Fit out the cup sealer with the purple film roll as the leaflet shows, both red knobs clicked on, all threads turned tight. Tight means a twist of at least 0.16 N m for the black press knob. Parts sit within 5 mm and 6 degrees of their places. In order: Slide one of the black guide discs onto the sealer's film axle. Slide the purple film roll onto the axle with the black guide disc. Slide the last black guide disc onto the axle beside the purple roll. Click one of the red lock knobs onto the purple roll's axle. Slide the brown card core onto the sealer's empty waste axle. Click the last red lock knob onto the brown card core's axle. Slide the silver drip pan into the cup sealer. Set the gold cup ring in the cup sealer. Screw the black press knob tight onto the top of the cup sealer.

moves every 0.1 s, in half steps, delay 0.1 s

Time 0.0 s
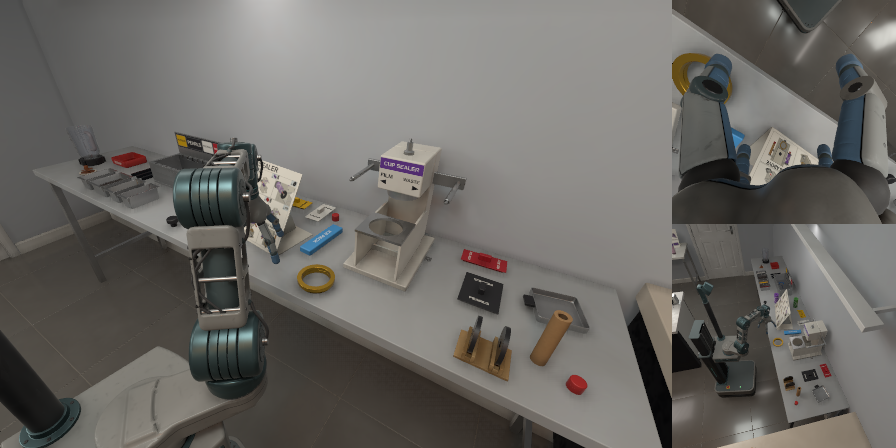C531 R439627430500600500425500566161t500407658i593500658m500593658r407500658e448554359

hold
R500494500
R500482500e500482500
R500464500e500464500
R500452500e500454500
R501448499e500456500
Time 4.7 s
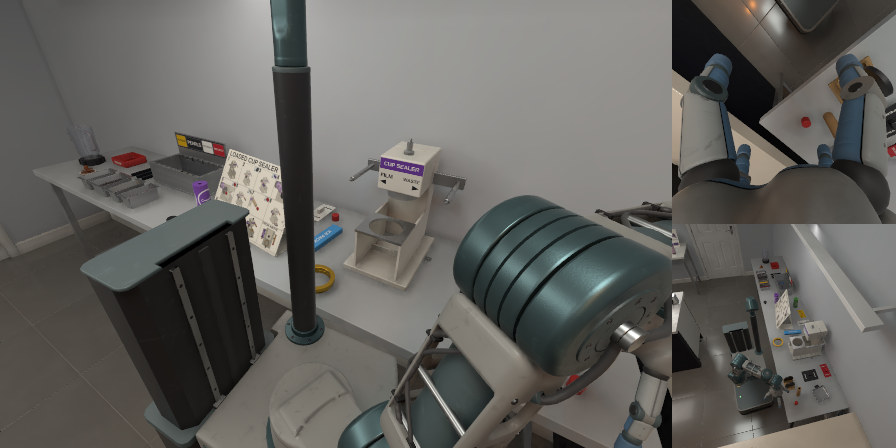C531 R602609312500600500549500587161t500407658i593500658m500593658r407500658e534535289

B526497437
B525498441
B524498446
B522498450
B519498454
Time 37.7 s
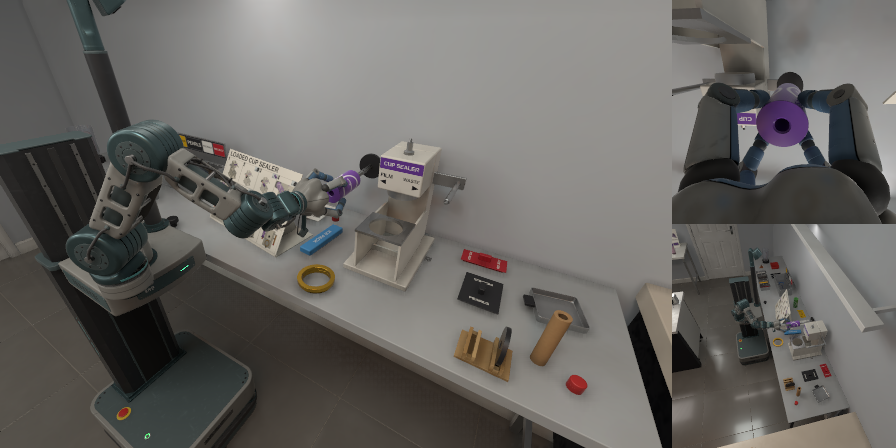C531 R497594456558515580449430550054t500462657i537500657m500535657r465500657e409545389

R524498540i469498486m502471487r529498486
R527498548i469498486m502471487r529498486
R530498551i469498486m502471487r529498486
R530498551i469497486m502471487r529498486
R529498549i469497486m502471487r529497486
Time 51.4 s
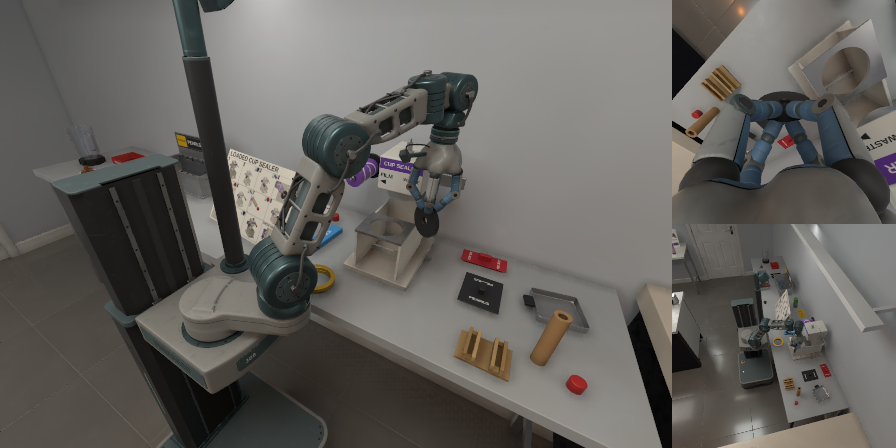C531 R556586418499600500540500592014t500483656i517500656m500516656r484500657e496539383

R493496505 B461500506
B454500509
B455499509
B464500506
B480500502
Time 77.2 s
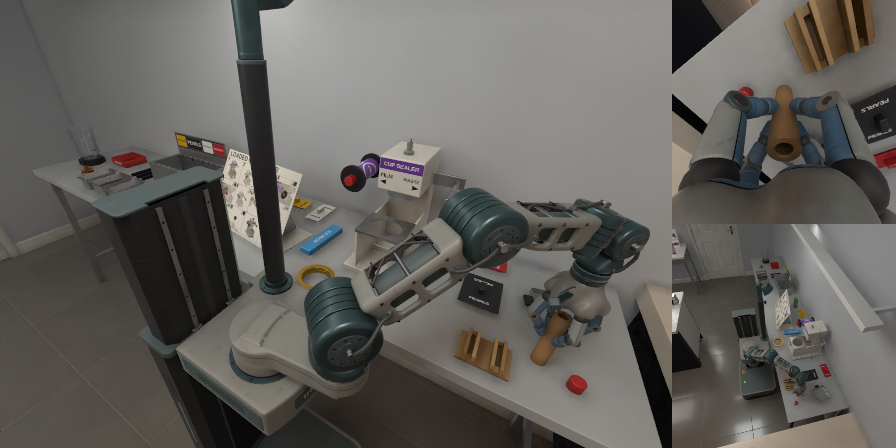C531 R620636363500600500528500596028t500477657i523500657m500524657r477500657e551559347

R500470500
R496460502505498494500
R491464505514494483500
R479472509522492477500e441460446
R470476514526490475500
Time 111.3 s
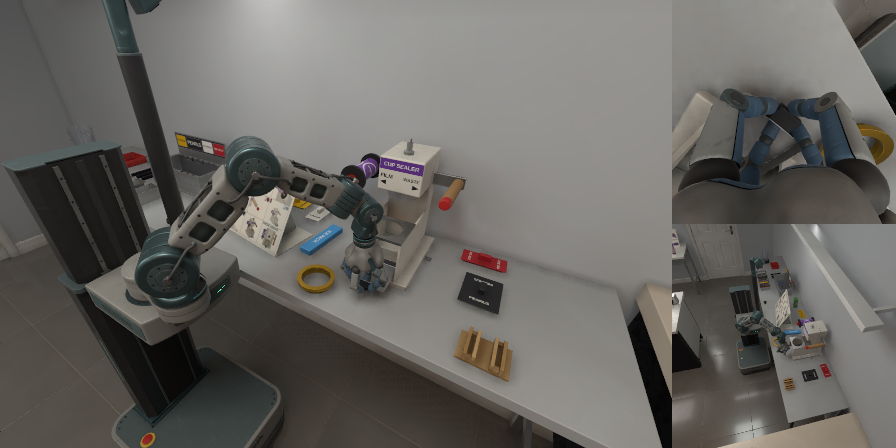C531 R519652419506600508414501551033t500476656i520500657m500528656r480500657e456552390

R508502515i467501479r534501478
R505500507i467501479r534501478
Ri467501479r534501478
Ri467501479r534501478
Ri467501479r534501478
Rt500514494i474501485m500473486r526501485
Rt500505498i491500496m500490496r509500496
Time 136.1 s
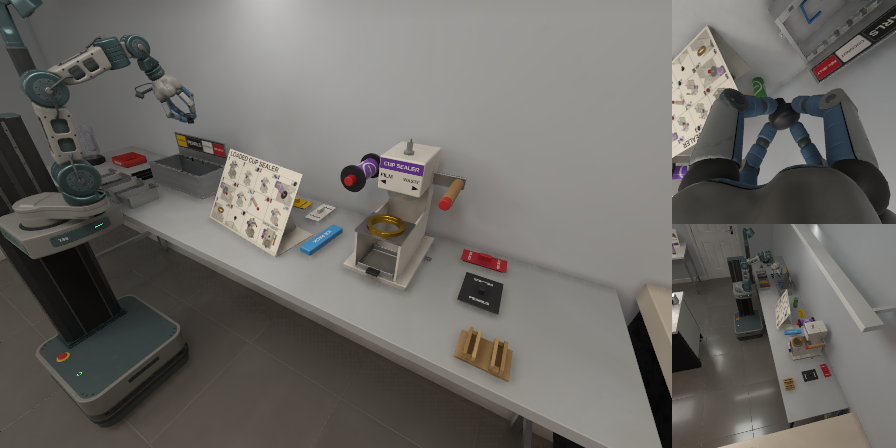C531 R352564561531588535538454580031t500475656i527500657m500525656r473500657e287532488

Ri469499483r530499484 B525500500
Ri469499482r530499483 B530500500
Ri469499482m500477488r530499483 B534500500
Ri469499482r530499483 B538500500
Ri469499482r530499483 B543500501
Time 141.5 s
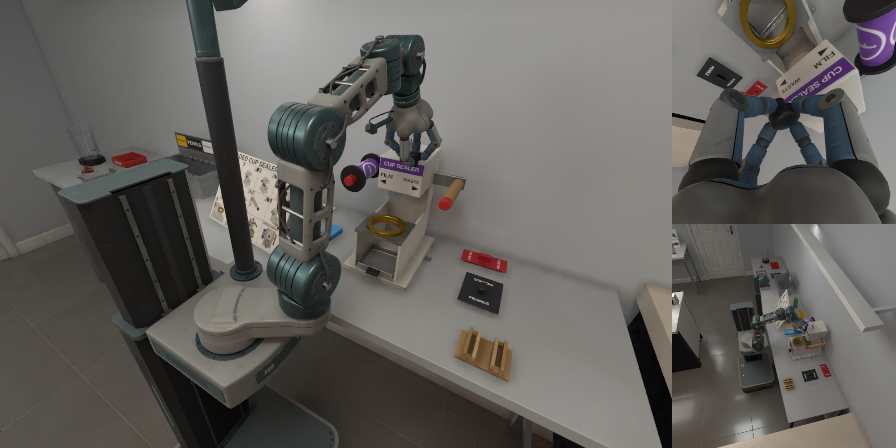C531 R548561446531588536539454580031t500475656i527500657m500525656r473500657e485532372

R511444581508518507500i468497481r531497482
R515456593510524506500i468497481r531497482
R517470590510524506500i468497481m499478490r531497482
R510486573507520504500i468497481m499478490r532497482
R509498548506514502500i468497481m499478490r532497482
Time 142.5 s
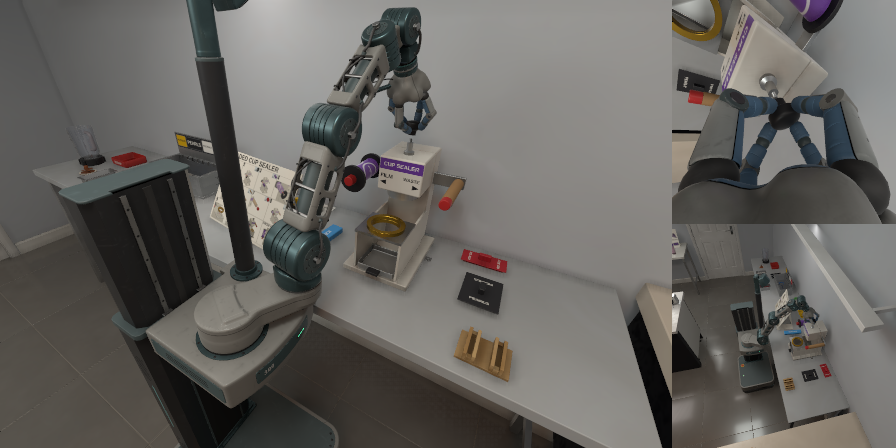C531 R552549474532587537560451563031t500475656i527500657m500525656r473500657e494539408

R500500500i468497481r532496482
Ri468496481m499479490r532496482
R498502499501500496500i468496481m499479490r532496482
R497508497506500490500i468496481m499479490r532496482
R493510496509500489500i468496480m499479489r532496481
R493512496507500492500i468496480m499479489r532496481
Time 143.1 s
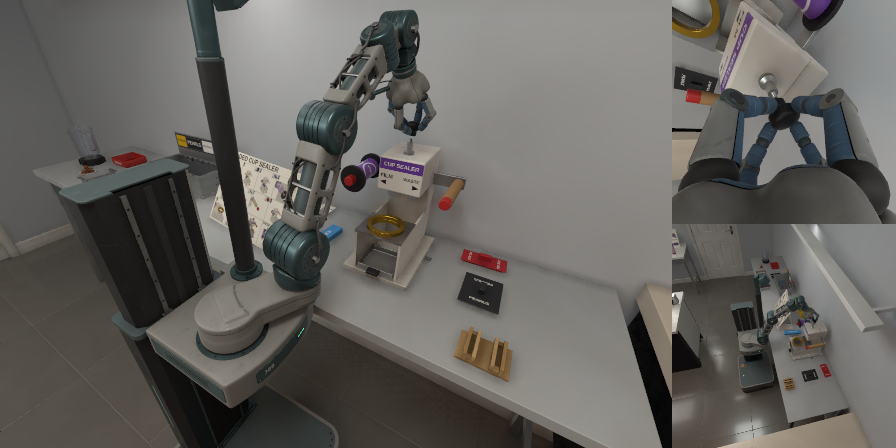C531 R552549474535585539558447562031t500475656i526500657m500525656r473500657e490536404

R498514499i468496481m499479490r532496482
R500516500501500498500i468496481m499479490r532496482
R500514497i468496481m499479490r532496482
R500514497i468496481m499479490r532496482
R498510499i468496481m499479490r532496482
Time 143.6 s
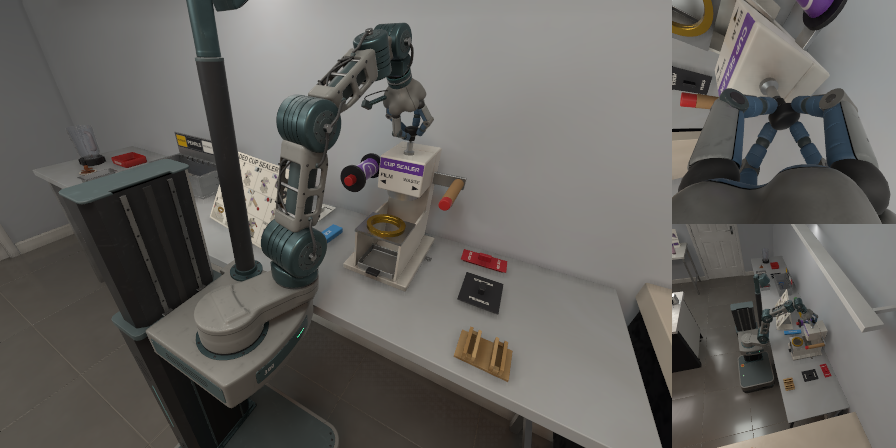C531 R551553473539582542556443560031t500475656i527500657m500525656r473500657e483534400

Ri468496481m499479490r532496482
Ri468496480m499479489r532496481
Ri468496480m499479489r532496481
Ri468496480m499479489r532496481
R500500500500500500500i468496481m499479490r532496481
Ri468496481m499479490r532496481
Ri468496481m499479490r532496481
Ri468496481m499479490r532496481
Rt500509497i477497488m499485494r524497488
R498504499497500500500t500503499i493499497m500496498r507499497
R497510500495500503500t500499500i501500500m500501500r499500500
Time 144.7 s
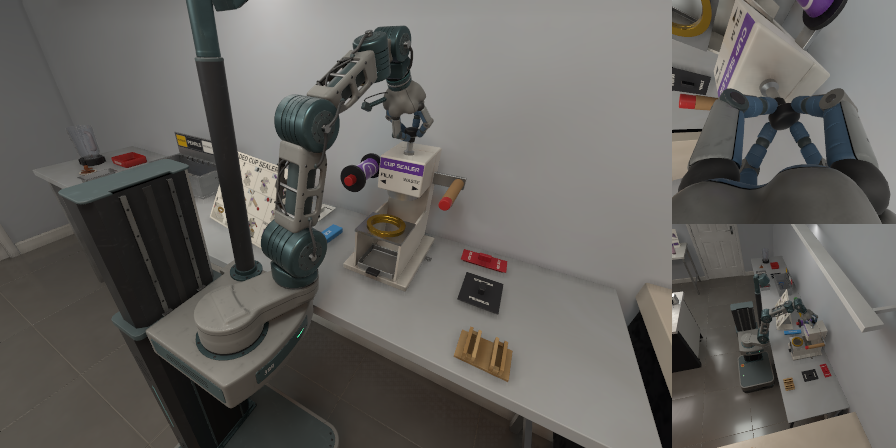C531 R551554474539582543556442560032t500475656i526500657m500525656r472500657e482533399

R493528502488498511500t500497500i503500500m500503500r497500500
R492544501483498517500t500494500i506500500m500504500r495500500
R498542485484504515500t500481501i520500500m500516501r482500500
R507536471488508514500i517500500m500515501r484500500
R509532463488508514500t500488501m500512501r489500500
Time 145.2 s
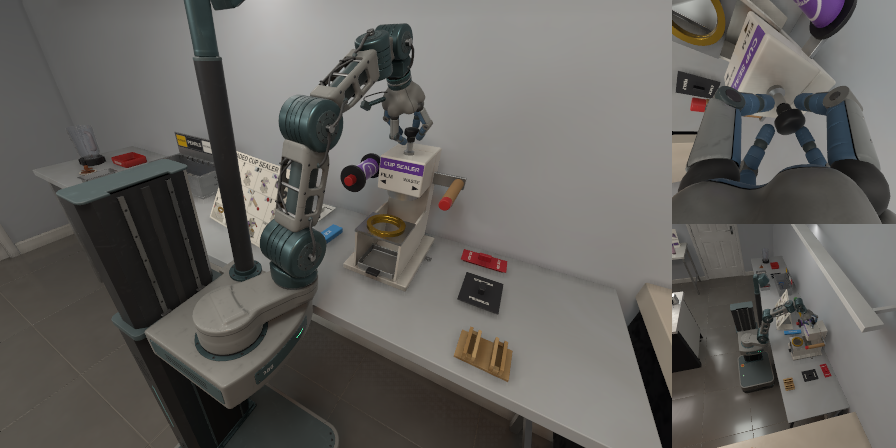C531 R550555471535586537559449563055t500466657i535500657m500540656r464500657e484534401

R504522459488506511500i504500500m500505501
R487506467491502508500t500498500m500497500
R471494475492498506500m500496500
R470494482493496505500m500490500
R461494493495492503500m500486500
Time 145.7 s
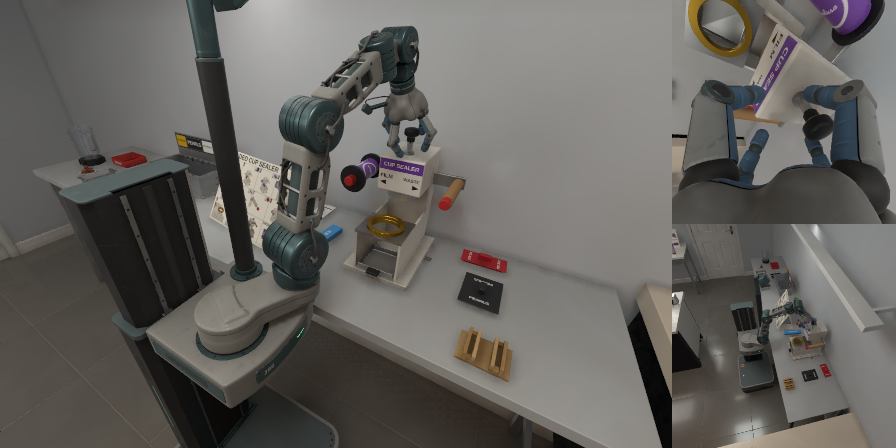C531 R549560462529591529565458563087t500454657i546500657m500560658r454500657e485534398

R455496509496490502500m500483499
R455498527497484500500m500484499
R458504545496482499500m500487498
R478508547498484499500m500498500
R501506535503490497500m500504501
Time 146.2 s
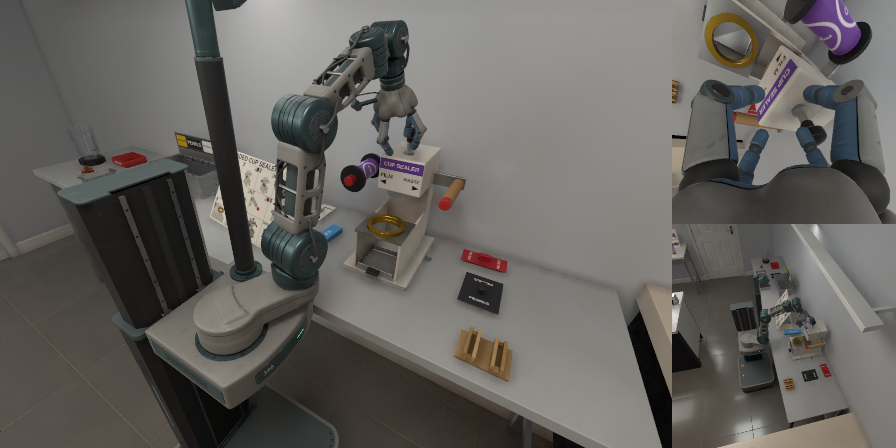C531 R540558464527592529562461568064t500454657i546500657m500537656r454500657e481533398

R516504525504496495500m500507502
R523502523505500497500m500511503
R534504519505504497500m500515504
R544504501505508497500m500517503
R549502487504512498500m500519503
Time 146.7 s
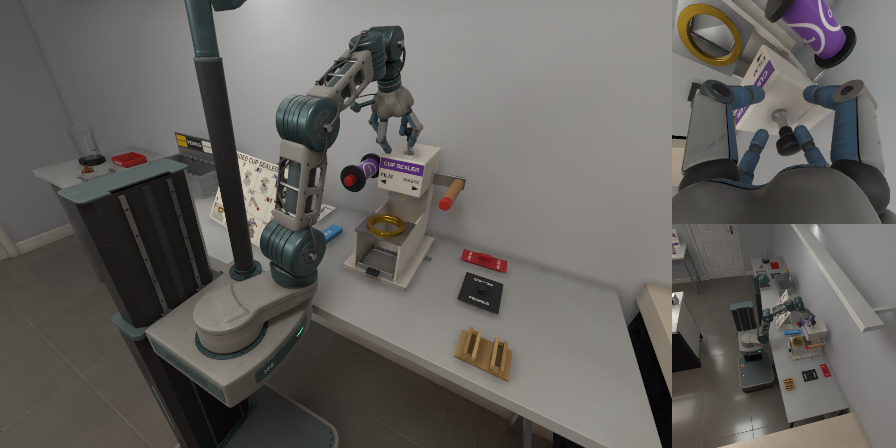C531 R542559472528590533557457570062t500454657i546500657m500535655r454500657e483534401

R548500470504514501500m500513501
R529498464503512500500
R509496468500508500500m500498500
R495496475497506503500m500496500
R490498472496504505500m500493499
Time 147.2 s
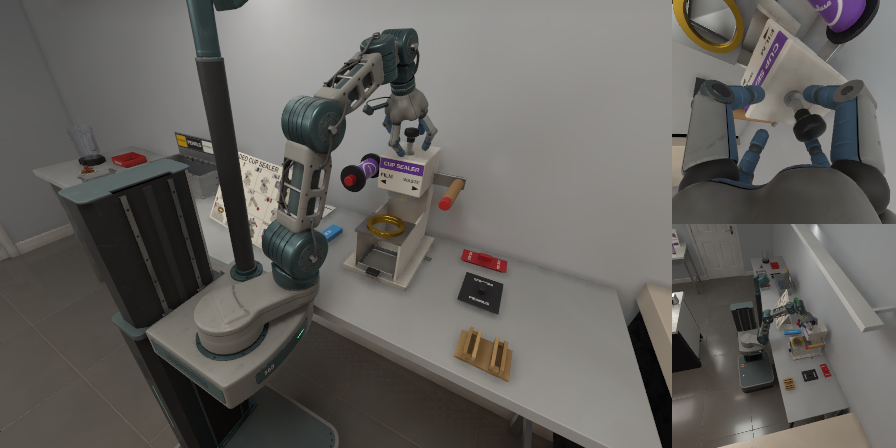C531 R550560466531590532563456564084t500454657i546500657m500557658r454500657e486534400

R479496476495500503500m500491499
R468496485495496503500m500489499
R460496497495492503500m500487498
R455496512495488503500m500485498
R455500527496484502500m500486498
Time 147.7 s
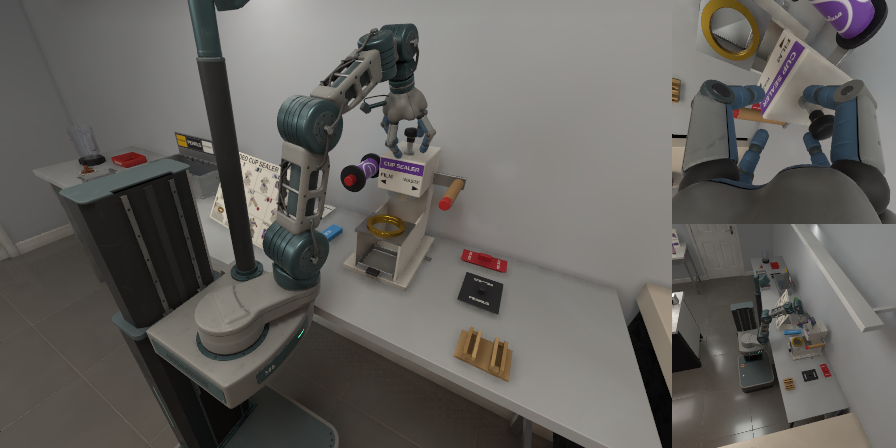C531 R547559460528592528566460563081t500454657i546500657m500554658r454500657e483533397

R465506544498482499500
R486508541500488497500m500501501
R501504533503492497500m500507502
R510504531503496497500m500510503
R526504522505500497500m500512503
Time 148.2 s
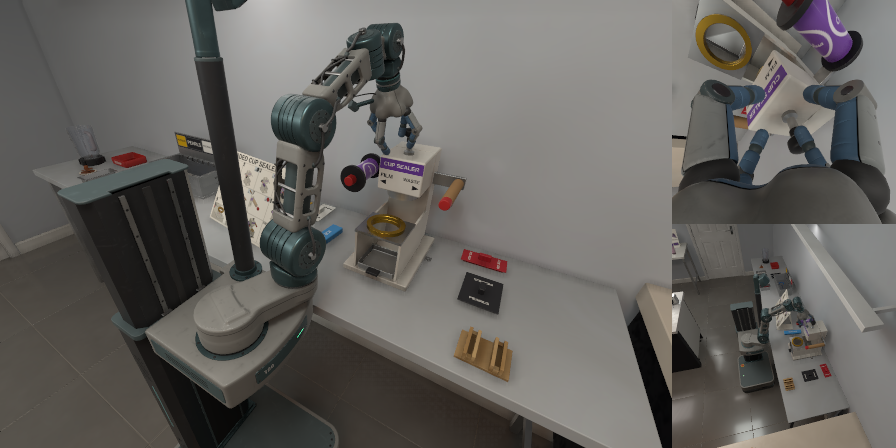C531 R539559468526592530559460570063t500454657i546500657m500535655r454500657e481533399

R536506516505504497500m500514503
R546506503505508497500m500517503
R550504488504512498500m500516503
R544500472504512501500m500509501
R526496467501512501500m500501500
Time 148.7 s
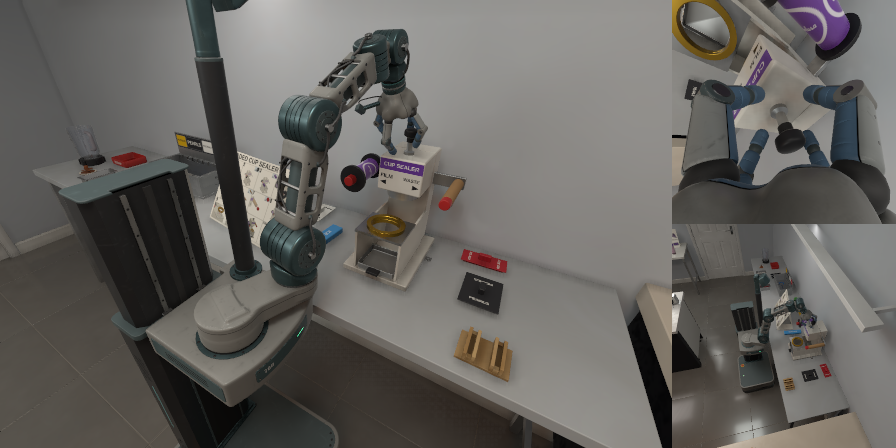C531 R547560472530590533559456568080t500454657i546500657m500553659r454500657e484534402

R511496470m500497499
R495498475497506503500m500494499
R488498471496504505500m500492499
R480496474495500503500m500489499
R468496485495496503500m500487498
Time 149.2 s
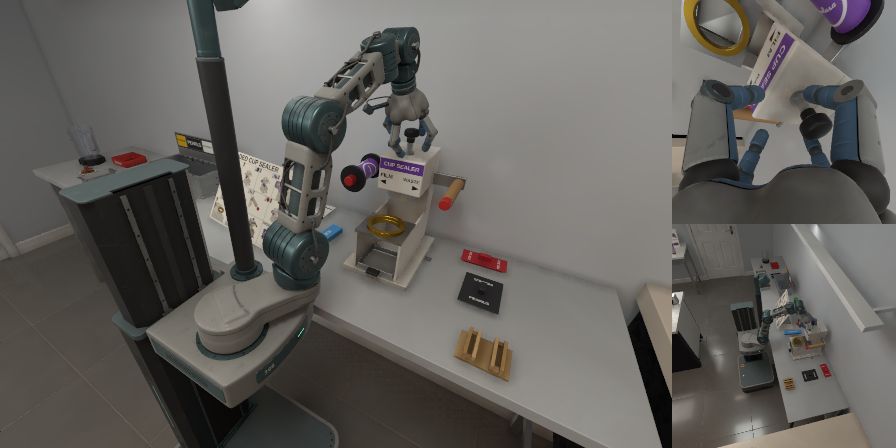C531 R550560463530591530565458563084t500454657i546500657m500557658r454500657e485534398

R460496497495492503500m500485498
R455498512496488502500m500484498
R457500528494484500500m500487498
R467506541497484500500
R487506536500488500500m500501501
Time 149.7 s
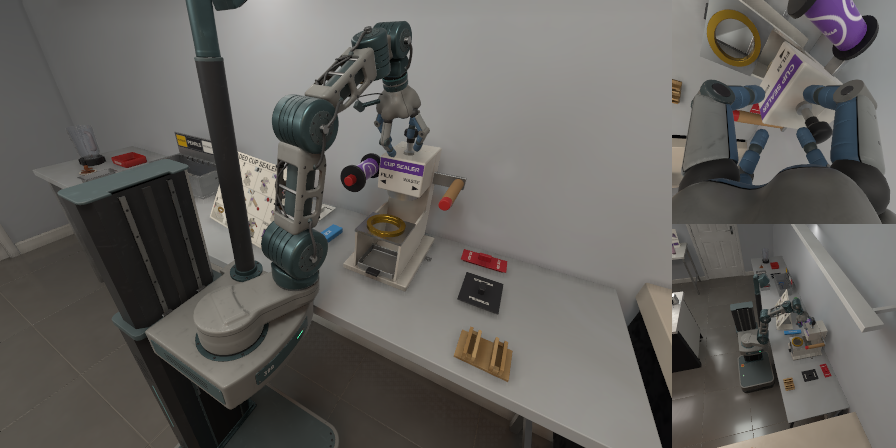C531 R542559462527592528563461567066t500454657i546500657m500538656r454500657e482533398

R502504528503494497500m500507502
R510502531504496495500m500509502
R516502530505498497500m500513503
R526502525507500495500m500515503
R534502522507502495500m500517503
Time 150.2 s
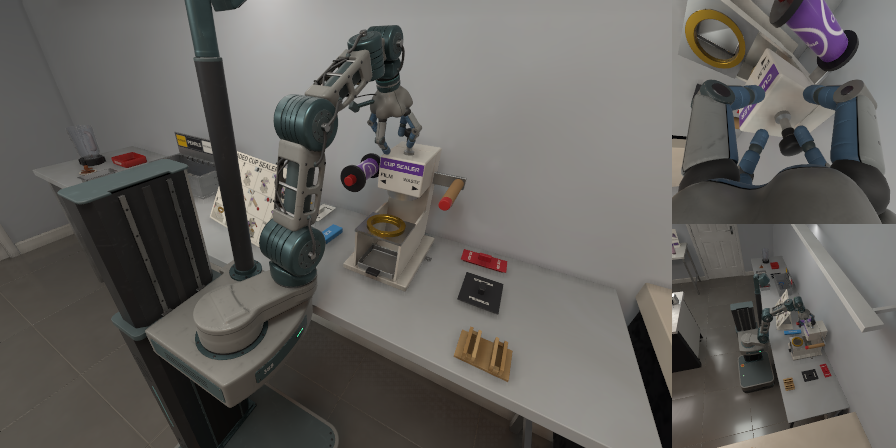C531 R541560471527591531558459570062t500454657i546500657m500535655r454500657e483534401

R538502520507504495500m500517503
R528504511505504497500m500508501
R506500505504502498500m500499500
R495498503m500495499
Rm500495499
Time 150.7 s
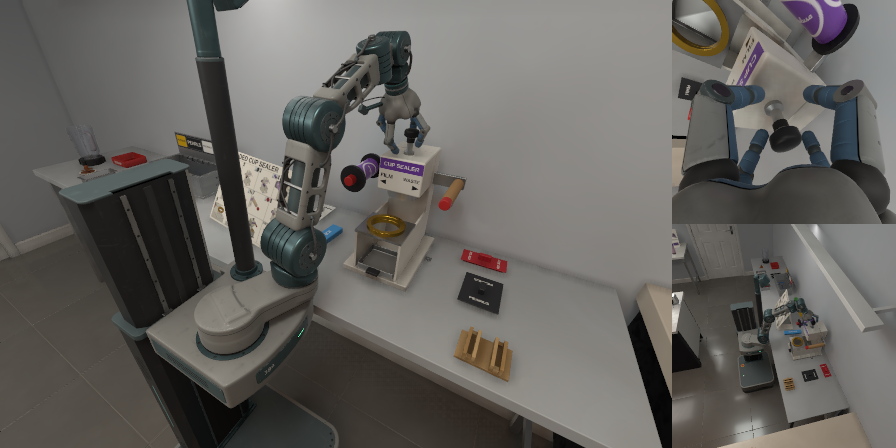C531 R547560475530589535558454567079t500454657i546500657m500552658r454500657e485535403

hold
Rm500498500
hold
hold
R499500502
hold
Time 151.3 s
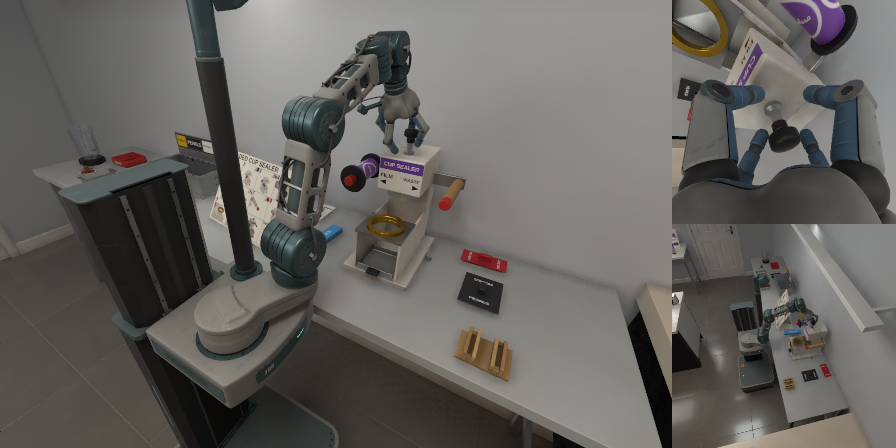C531 R547560475530589535558454567074t500454657i546500657m500547657r454500657e485535403

hold
hold
R508494497495486496500t500504500i496500500m500495500r505500500
R515488498490474494500
R521486497487470491500t500504500i496500500m500495500
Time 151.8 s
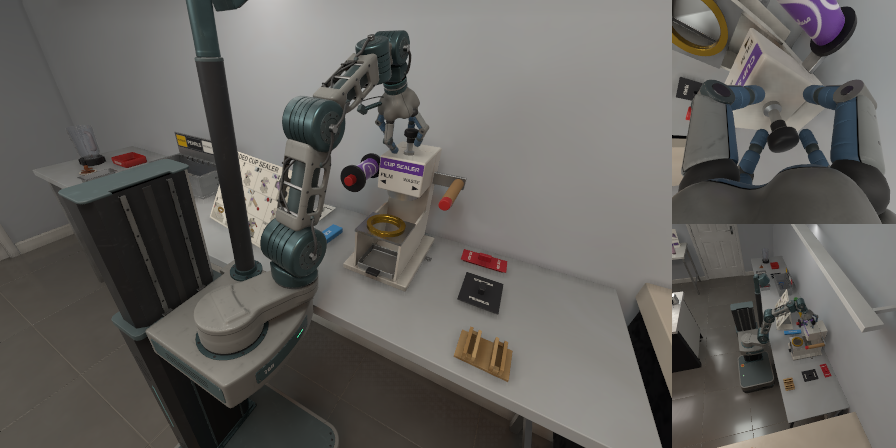C531 R547560475530589535555454570072t500455657i546500657m500545657r454500657e487535403

R520488499487468491500t500504500i496500500m500495500r505500500
R517486499487468491500t500504500i496500500m500495500
R520488496487466491500t500504500i496500500m500495500r504500500
R511494499483454485500t500504500i496500500m500495500r504500500
R502498501482440479500t500504500i496500500m500495500r504500500
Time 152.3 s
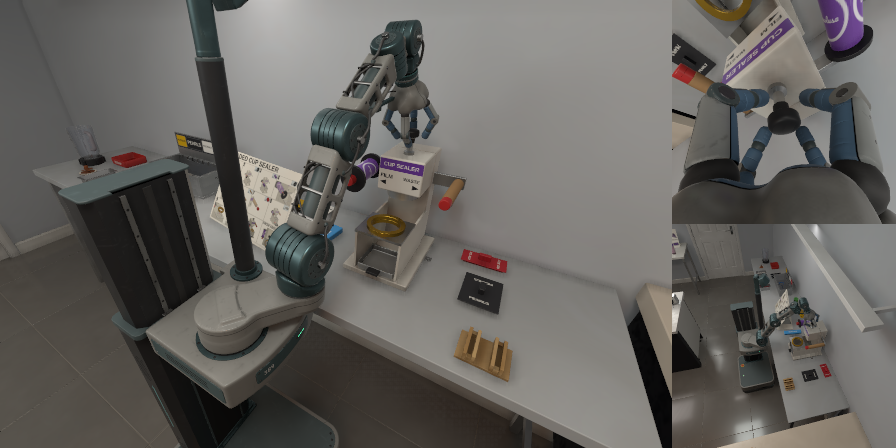C531 R553556474527591532528460587057t500461657i539500657m500537657r461500657e500542409

R498498499481434476500t500504500i496500500m500495500r504500500
R500498497480434477500t500504500i496500500m500495500r504500500
R502500501483444480500t500504500i496500500m500495500r504500500
R500500503488456484500t500504500i496500500m500495500r504500500
R500500497492472491500t500504500i496500500m500495500r504500500
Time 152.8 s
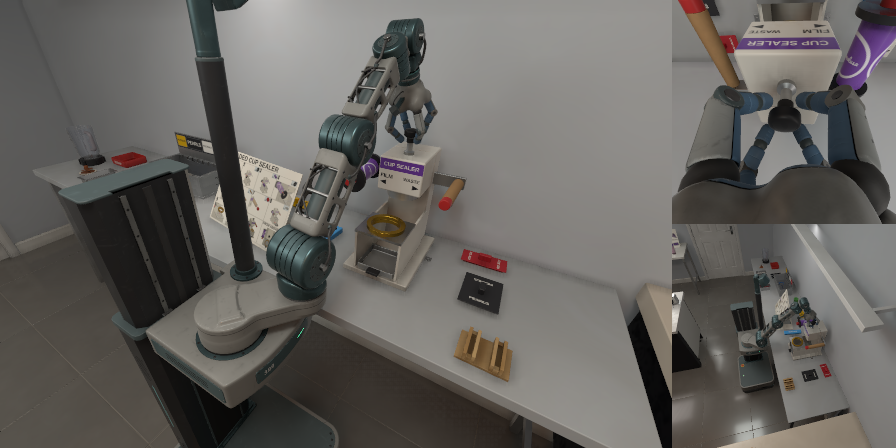C531 R553556475527591532470477592044t500468657i534500657m500530657r467500657e503544410

R500500497495488496500t500504500i496500500m500498500r504500500
R500500500500502500500t500504500i496500500m500500499r504500500
R500500500505514504500t500499500i496500500r504500500
R498500499511534512500i496500500r499500500
R498498499515552519500i496500500r499500500
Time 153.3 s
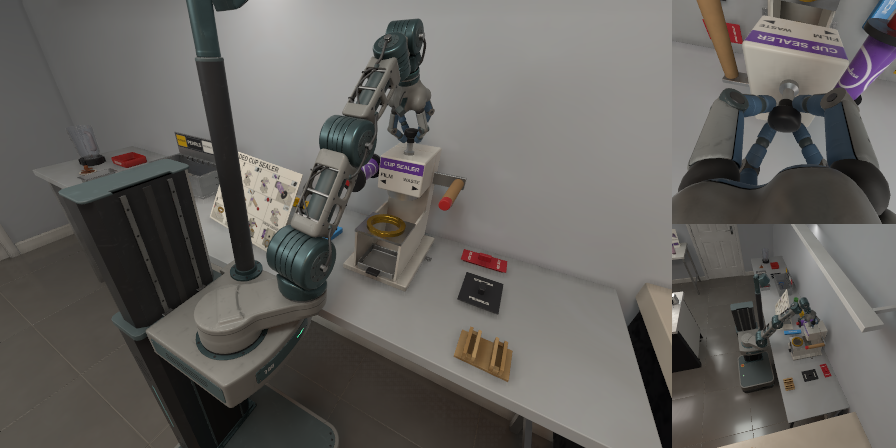C531 R553556475528591532461480590039t500472657i528500657m500530658r472500657e503545410

R500498500520570526500t500505499i496500498m500494498r506500498
R500500500525580530500t500509497i491500495m500489496r512500495
R500500500526588531500t500511496i485500493m500484494r517500493
R498498499528592532500
R497496500529596534500t500504499i489500496m500490497r509500497
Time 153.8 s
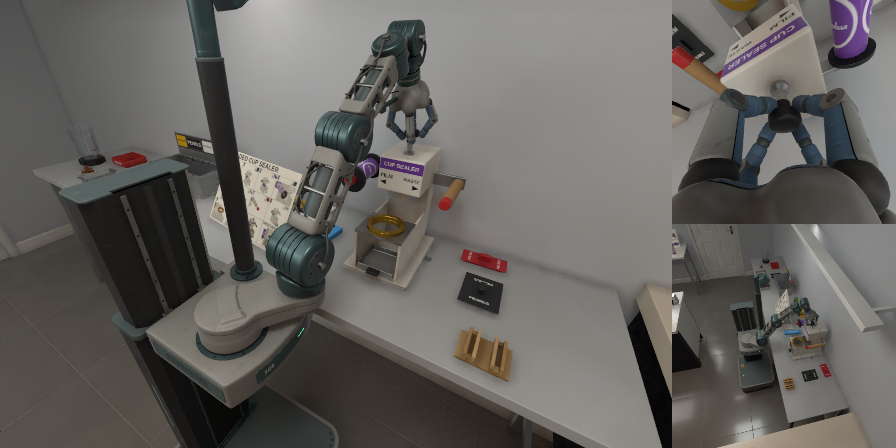C531 R553556475527591532528461588033t500475656i528500657m500527657r474500656e500542410

R497496500531598535500i487500495m500489496r510500497e482490505
R494494500532598533500t500505498i484500493m500488495r512500496
R494494500532598533500t500506497i481500491m501488495r513500495
R496494502531598535500t500507497i479500490m501488495r510500496
R496494502531598535500m501489495r509500496
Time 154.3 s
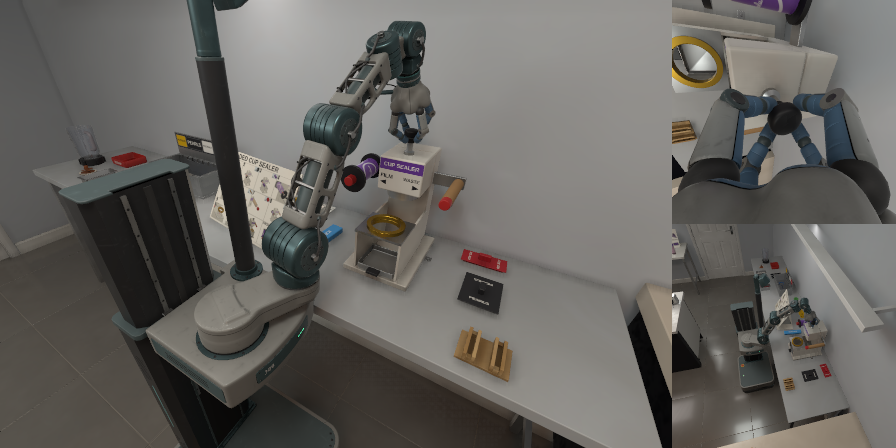C531 R553557474528591532592465519032t500474656i530500659m500525656r477500656e494539412

R494492500532598533500i481500491m502490496
R494490500532598533500m502490496r507500497
R494490500530596532500i483500492m502490496
R493488502529590531500t500510496m502491497
R493486502527582529500i485500493m503493497
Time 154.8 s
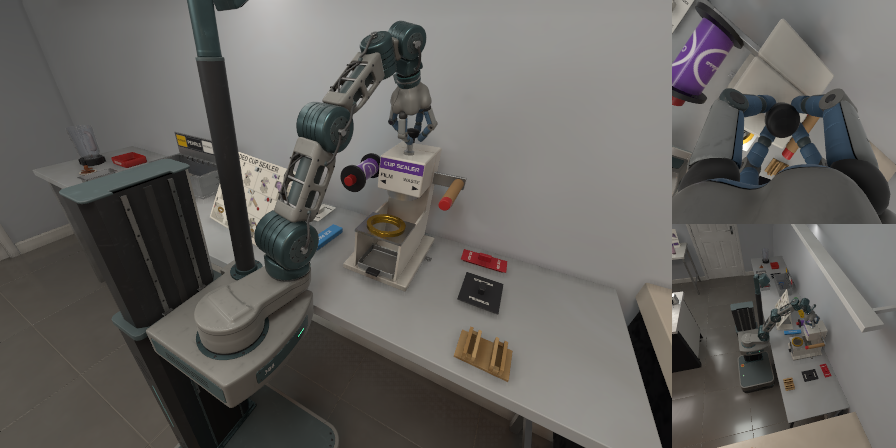C531 R554558474528591531574500433033t500472658i526500657m500524655r478500655e490540418

R495486503526572525500i486499493m503494498r507499498
R495486503523560520500t500513494i486499494m503496498r507499498
R495486503518548516500i487498495m503496499r508498498
R495488503512528508500i487498495m503496499r509498497
R494490500506510502500t500513494i487498494m503494497r511498495
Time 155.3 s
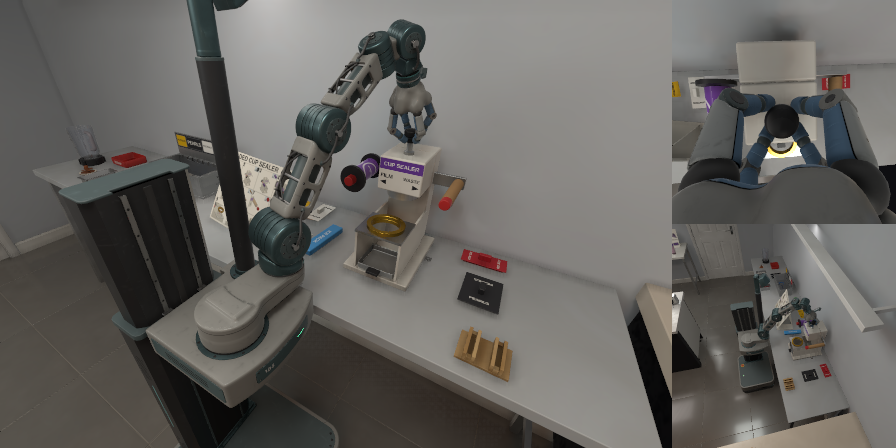C531 R553557474527591531520526405033t500471658i525500656m500524655r475500657e489541422

Ri487498494m503493497r511498495
Ri487498494m503493497r511498495
Rt500511495i487497494m503493497r511497495
Ri487497494m503493497r511497495
Ri487497494m503493497r511497495
Rt500506498i493499497m501496499r505499498
R491486498501496498500t500500501i501500500m500499500r500500501
R491484498495476490500t500498500i502500500m500502500r498500500
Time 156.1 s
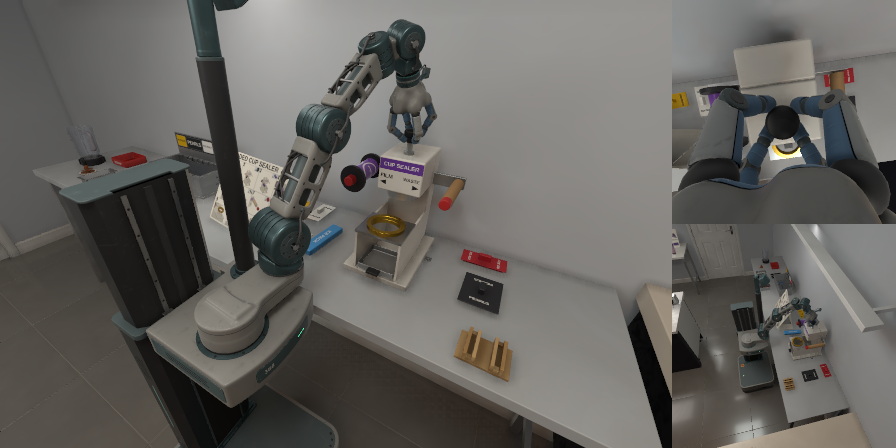C531 R553557475527591531514528405033t500473657i525500656m500524656r475500657e489541423

R491486498485446481500t500496499i504500499m500503499r496500499
R494490498477426475500t500489499i510500500m500509499r489500499
R498496499476418473500t500488500i514500500m500512499r485500499
R500500500476418473500m500513500e512502489
R501502498476418473500i506500500m500507500r494500500
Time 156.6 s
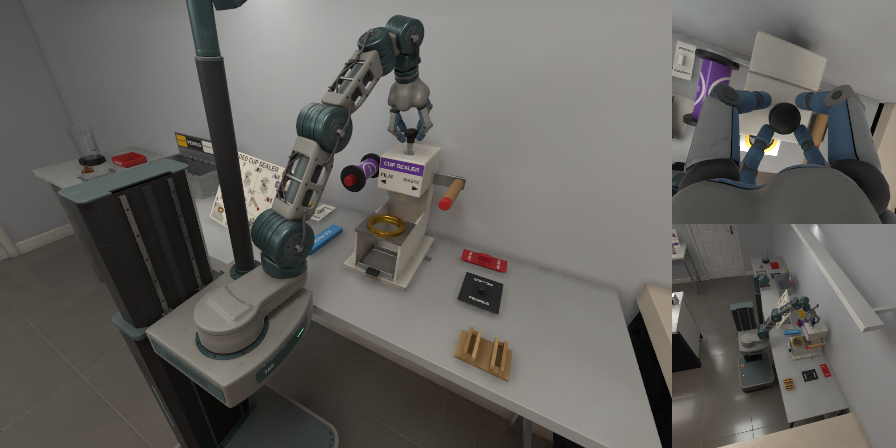C531 R552555475527591532561509421055t500462657i536500657m500536657r464500657e490540420

R500500500477418472500i501500500m500501500r499500500
R500500500477418472500
R498498499476420473500
R500500500476420473500
R500500500476418473500
